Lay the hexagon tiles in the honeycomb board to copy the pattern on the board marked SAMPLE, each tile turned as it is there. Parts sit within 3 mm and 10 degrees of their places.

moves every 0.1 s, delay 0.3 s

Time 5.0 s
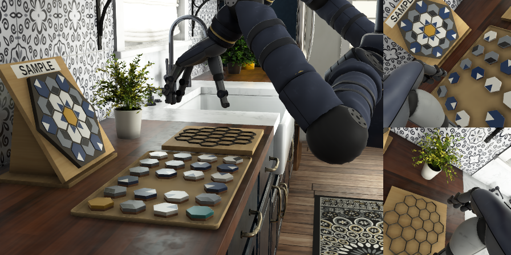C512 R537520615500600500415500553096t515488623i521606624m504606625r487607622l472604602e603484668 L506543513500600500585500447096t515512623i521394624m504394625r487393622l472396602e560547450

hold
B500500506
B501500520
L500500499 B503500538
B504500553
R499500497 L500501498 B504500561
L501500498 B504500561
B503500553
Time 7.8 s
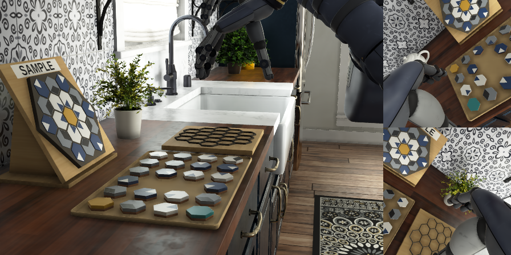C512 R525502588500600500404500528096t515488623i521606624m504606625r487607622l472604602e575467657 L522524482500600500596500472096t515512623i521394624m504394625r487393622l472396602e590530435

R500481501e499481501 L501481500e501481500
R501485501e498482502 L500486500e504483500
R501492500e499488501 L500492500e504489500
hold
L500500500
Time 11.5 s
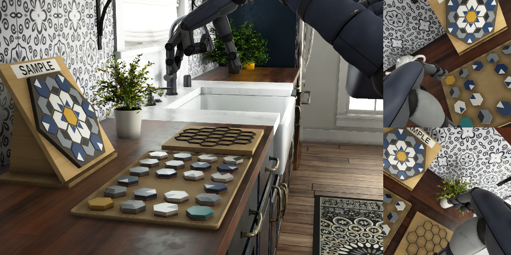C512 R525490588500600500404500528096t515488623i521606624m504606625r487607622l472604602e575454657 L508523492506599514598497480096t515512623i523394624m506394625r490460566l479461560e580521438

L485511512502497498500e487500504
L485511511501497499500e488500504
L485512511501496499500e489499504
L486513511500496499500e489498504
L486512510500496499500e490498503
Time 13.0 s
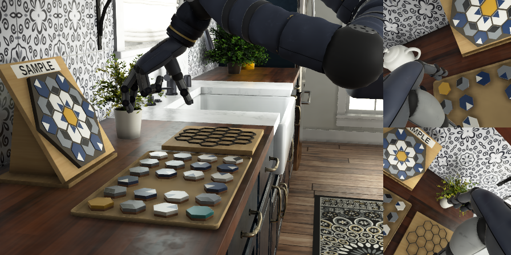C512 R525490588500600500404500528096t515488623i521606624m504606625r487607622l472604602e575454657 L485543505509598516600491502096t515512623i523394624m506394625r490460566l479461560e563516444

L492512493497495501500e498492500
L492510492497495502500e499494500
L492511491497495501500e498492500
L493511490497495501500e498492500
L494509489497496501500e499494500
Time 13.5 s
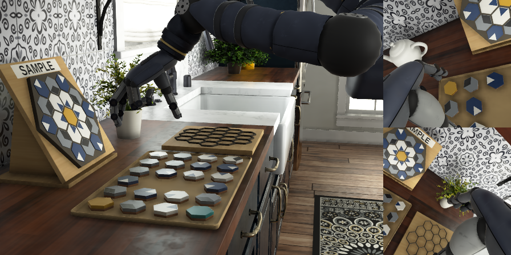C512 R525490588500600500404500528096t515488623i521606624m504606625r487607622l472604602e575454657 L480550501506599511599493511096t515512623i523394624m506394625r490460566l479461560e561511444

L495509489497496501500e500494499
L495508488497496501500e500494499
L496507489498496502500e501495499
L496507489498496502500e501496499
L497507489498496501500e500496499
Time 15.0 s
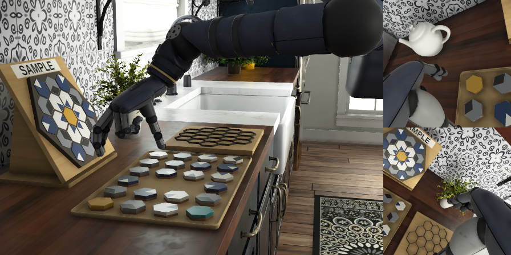C512 R525490588500600500404500528096t515488623i521606624m504606625r487607622l472604602e575454657 L473561486500600500595500530096t515512623i523394624m506394625r490460566l479461560e561504443

hold
Lt500497501i500506501m500503500
L500500500t500489501i500515501m500512500
Lt500488501i500514500m500512500
Lt500488500i501511500m500512500
Lt500489500m500512500
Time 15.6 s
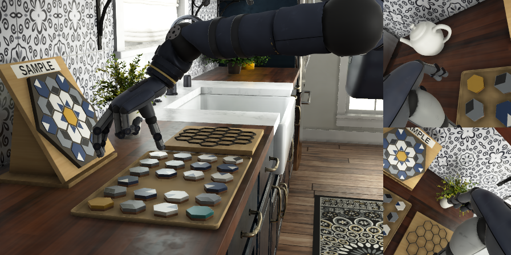C512 R525490588500600500404500528096t515488623i521606624m504606625r487607622l472604602e575454657 L473561486500600500595500530096t515510624i523399625m506396625r490460566l479461560e561504444

Lt500489500i500506500m500511500
Lt500494500i500505500m500505500
Lt499500500i499500500m501500500
Lt500492500i500504500m500504500r500500499l500499499
Lt500498500i500502500m500502500r499500500
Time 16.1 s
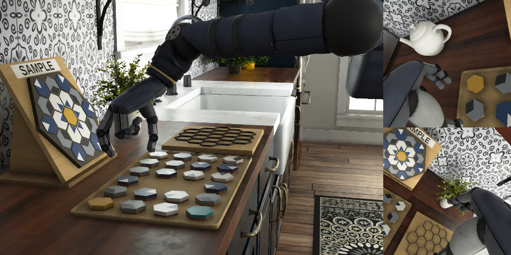C512 R525490588500600500404500528096t515488623i521606624m504606625r487607622l472604602e575454657 L473561486500600500595500530060t515491624i524416625m506416625r490460566l479461560e561504444

Lt501492500i500505500m500504500r500500499
Lt500502500i500499500m500499500r500500501
Li500499500m500499500
L500502500
L500505500
L500508500
L501510500
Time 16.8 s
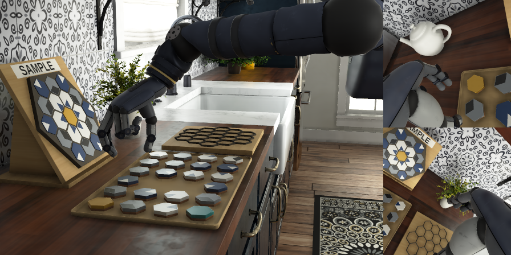C512 R525490588500600500404500528096t515488623i521606624m504606625r487607622l472604602e575454657 L473561486500600500595500530054t515487625i524419625m506418625r490460566l478460559e561504444

L501512500
L500513500
L500514500
L500515500
L500517500
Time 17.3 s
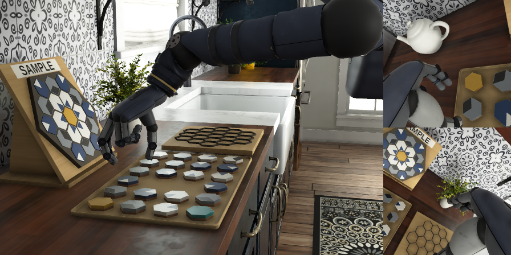C512 R525490588500600500404500528096t515488623i521606624m504606625r487607622l472604602e575454657 L473566486500600500595500530055t515488625i524418625m506418625r490460567l478460559e560505444

L500518500
L500517500
L501516500
L501513500
L500508500
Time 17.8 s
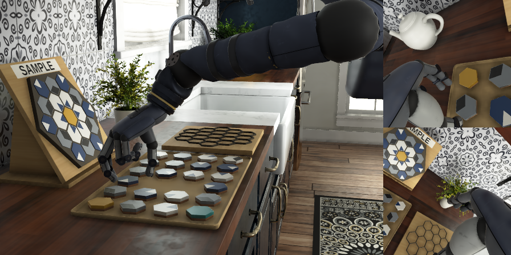C512 R525490588500600500404500528096t515488623i521606624m504606625r487607622l472604602e575454657 L473574486500600500595500530055t515488625i524418625m506418625r490460567l478460559e559506445

L500504500
hold
hold
L500499500
hold
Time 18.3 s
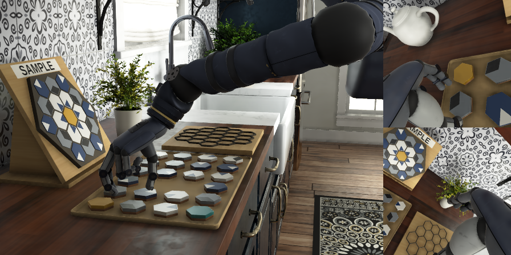C512 R525490588500600500404500528096t515488623i521606624m504606625r487607622l472604602e575454657 L473580485500600500595500530055t515488625i524418625m506418625r490460567l478460559e558508445

hold
L500509500500497500500
L501519499500495500500
L501521499
L500516500t500496500i500504500m500504500
L500510500t500495500i500505500m500505500
L501505500t500495500i500505500m500505500
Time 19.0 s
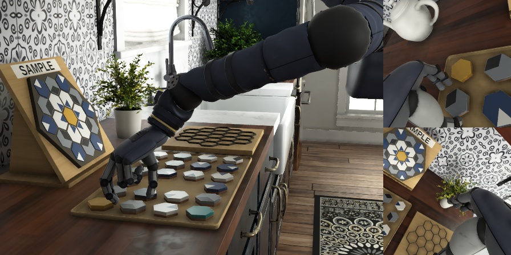C512 R525490588500600500404500528096t515488623i521606624m504606625r487607622l472604602e575454657 L473585485500600500594500535055t515488625i524418625m506418625r490460567l478460559e557509446

Lt500496500i500505500m500505500
Lt500496500i500505500m500505500
Lt500501500i500501500m500505500
L500499500t500496499i500501499m500501499r500500499
L500493500t501491499i500503500m500503499r500500497l501500498
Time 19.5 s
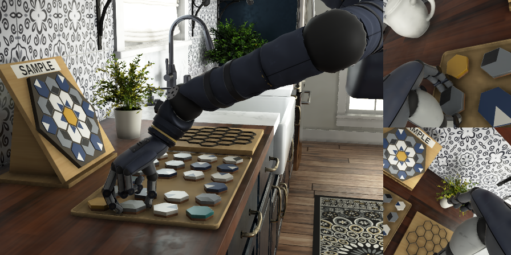C512 R525490588500600500404500528096t515488623i521606624m504606625r487607622l472604602e575454657 L473589485500600500594500534044t515483625i524425626m506424626r490460567l478460559e556510447

L501486501t501487498i499505499m500504498
L503481506500501500500r500500497l501500497
L507480513500503500500t501488498i499507499m500506499r500500497
L512483526500506500500i500507499r500500497l500500498e500494499
L518488536500508500500r500500497l500500498e496494502
R500500501 L521494544500510500500e494500504
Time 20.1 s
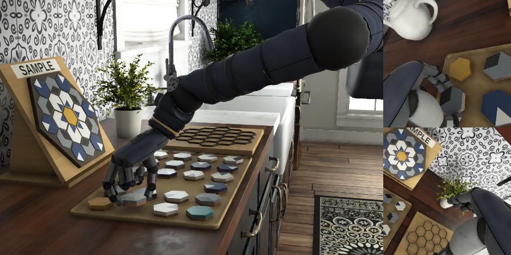C512 R525490588500600500404500528096t515488623i521606624m504606625r487607622l472604602e575454657 L474584486500600500594500534042t515482624i523425625m506425625r490460564l479460557e557509446

L523499548500511500500t500488498r500499497l500499498e490502506
L524500548500511500500
L523499548500511500500m500506498r500499498l500499498
L524500548500511499500
L524500548501511499500r500499498l500499498
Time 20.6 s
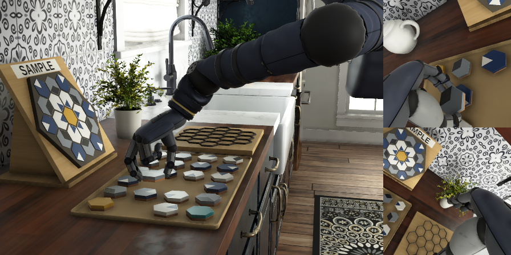C512 R525490588500600500404500528096t515488623i521606624m504606625r487607622l472604602e575454657 L483579506500600500598500519042t515482624i524425625m506425625r490460559l479460554e555508448

L524500548501512500500
L524500548500512500500e477504522
L524500548500511500500t501488498r499498499e475504526
L523499548500511500500e474504531
L524500548500511499500
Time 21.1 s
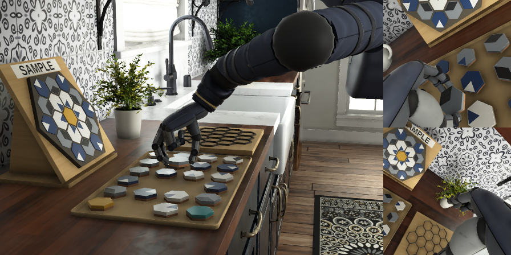C512 R525490588500600500404500528096t515488623i521606624m504606625r487607622l472604602e575454657 L497579534500600500600500496041t515482624i524425625m507425625r490458556l478458551e542511458

L523499549500511499500
L524500548500511500500
L524500548501512500500e480506540
L524500548501512500500
L524499548500511500500
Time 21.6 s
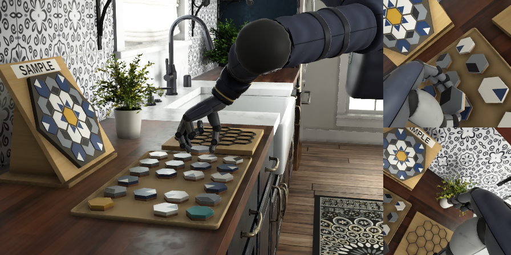C512 R525490588500600500404500528096t515488623i521606624m504606625r487607622l472604602e575454657 L510579560500600500597500475041t515482624i524425625m507425625r490457555l478458551e529515476

L524500548500511500500
L524499548500511500500e489505547
L524499548500511500500e492503549
L524500548501511500500e495502548
L524501548501511500500
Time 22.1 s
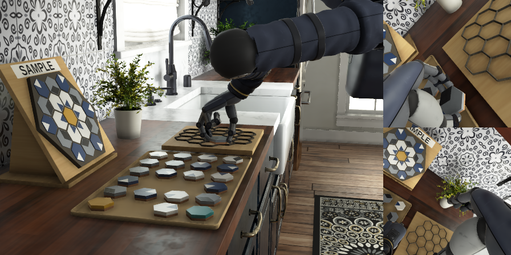C512 R525490588500600500404500528096t515488623i521606624m504606625r487607622l472604602e575454657 L523579586500600500589500455041t515482624i524425625m507425625r490457555l478458551e521519501

L524501547500511500500
L522502544500511500500
L520504540501510500500e506503537
L515504529501507500500
L509502518501504500500
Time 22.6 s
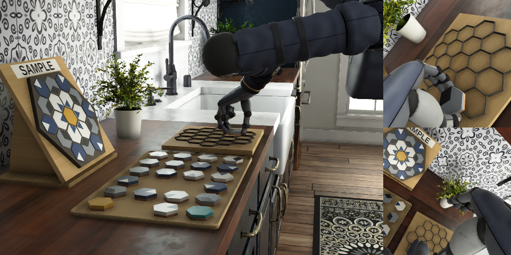C512 R525490588500600500404500528096t515488623i521606624m504606625r487607622l472604602e575454657 L534579610500600500580500440041t515482624i524425625m507425625r490457555l478458551e520521521

L504501508501502500500
hold
hold
hold
L501505498
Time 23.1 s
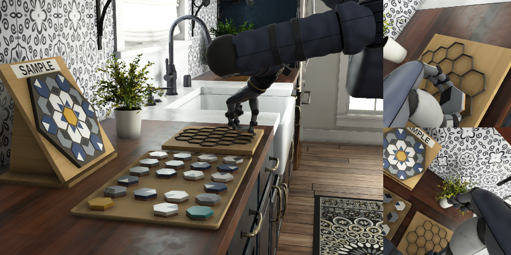C512 R525490588500600500404500528096t515488623i521606624m504606625r487607622l472604602e575454657 L541581624500600500572500431041t515482624i524425625m507425625r490457555l478458551e522522534

L501509497
L501510498t502488498
L500509499t502491499i499505499m499505499
L500506500t500497500i500502500m500502500
Lt499501500i500499500m500499500
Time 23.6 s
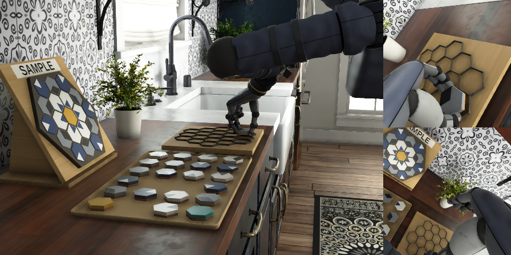C512 R525490588500600500404500528096t515488623i521606624m504606625r487607622l472604602e575454657 L541583623500600501572500431041t515482624i524425625m507425625r490457555l478458551e522524533

L501502500499500500500t499502500i500498500m500497500
Lt499502500i500496500m500495501
L500500500t500503500i500495500m500494501
L500498500t500504500i500495500m500495500r500502504l500502504
L500492500l500501503
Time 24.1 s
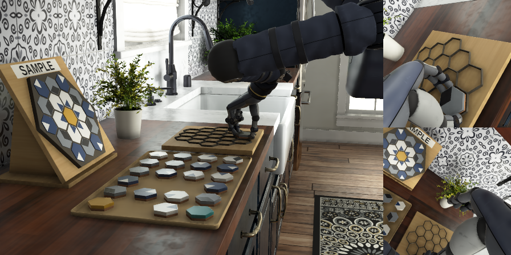C512 R525490588500600500404500528096t515488623i521606624m504606625r487607622l472604602e575454657 L541585623500600500572500431046t515485625i524424625m506425625r490457555l478458551e523525534

L500488499r500502507l501502505
L499484494r500500504l501501503e495487494
L497483486r500500504
L493485473l500500502
L490490461r500500502
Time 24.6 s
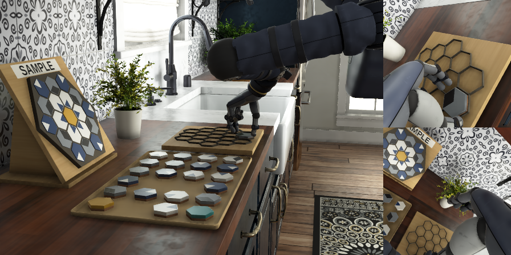C512 R525490588500600500404500528096t515488623i521606624m504606625r487607622l472604602e575454657 L541582622500600500572500431055t515488625i524418625m506418625r490459562l478460555e522522533

L489495453r500500502l500500502e495492451
L489498449e499493447
L488500449r500501501l501500501e503493444
L488500449l501500501e508493442
L488500449e513492441
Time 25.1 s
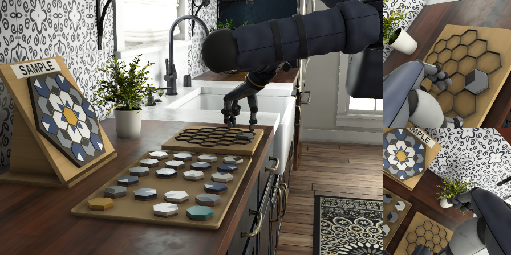C512 R525490588500600500404500528096t515488623i521606624m504606625r487607622l472604602e575454657 L537576607500600500572500431056t515489625i524418625m506418625r490459565l478461558e519518517

L488500449e518491440
L488500449e524491440
L488500449e529488441
L488500449
L488501449
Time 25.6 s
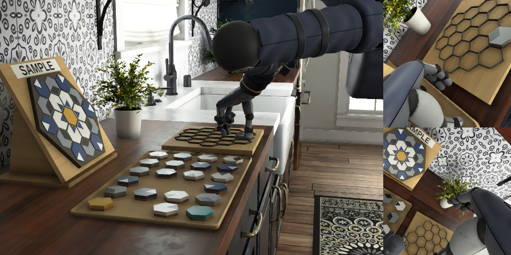C512 R525490588500600500404500528096t515488623i521606624m504606625r487607622l472604602e575454657 L530576576500600500572500431056t515489625i524418625m506418625r490460566l479461559e527513479

L488502449
L488504449
L488506452
L489507457500499500500
L492506469
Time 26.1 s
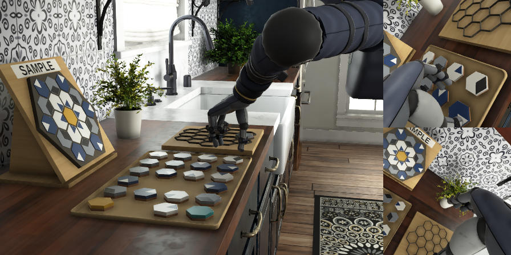C512 R525490588500600500404500528096t515488623i521606624m504606625r487607622l472604602e575454657 L524577551500600500572500431056t515489625i524418625m506418625r490460566l479461559e545509455

L495505481
L498503491
hold
hold
hold
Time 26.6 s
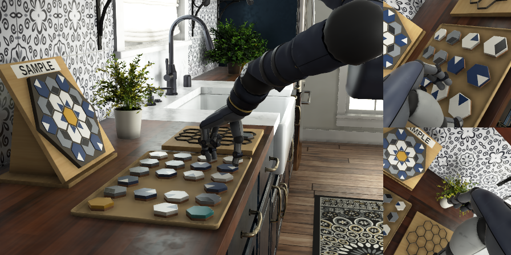C512 R525490588500600500404500528096t515488623i521606624m504606625r487607622l472604602e575454657 L520580531500600500573501431056t515489625i524418625m506418625r490460566l479461559e564507442

L500510501500499500500
L500519501500498500500
L500520501500498500500
L499516500t500496500i500504500m500504500
L500510500t500495500i500505500m500505500
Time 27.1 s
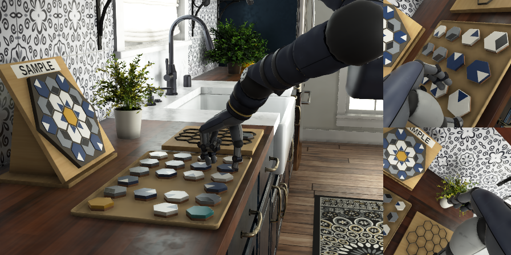C512 R525490588500600500404500528096t515488623i521606624m504606625r487607622l472604602e575454657 L520584531500600500574500432056t515489625i524418625m506418625r490460566l479461559e563508443

L500504500t500495500i500505500m500505500
Lt500496500i500505500m500505500
Lt500496500i500505500m500505500
Lt500501500i500505500m500501500
L500499500t500496500i500501500m500501500
